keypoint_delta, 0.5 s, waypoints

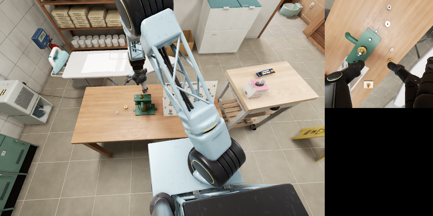R -165 816 650, -6 100 6, -60 -9 79, 63, tips 0 -52 176, 30 125 157, 0 34 178, -30 124 157. Base. Camera 1879, 0 87 49, 100 0 0

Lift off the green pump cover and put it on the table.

R502499449487497503534507480t500516500i500501500m500494499r500500500 B500500500
